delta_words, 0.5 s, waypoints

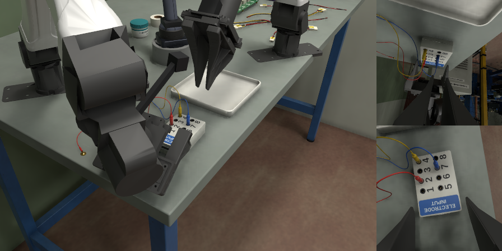R -32 364 452, 27 84 47, 87 -1 -49, 75. L 32 306 542, -34 70 -62, 87 -1 -49, 17. Camera 1245, 1 60 80, 100 -1 0

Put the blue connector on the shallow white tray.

R down 12 tipaway 1 tipright 1 close 25 L left 10 down 14 near 8 tipaway 2 cw 1 tipright 1
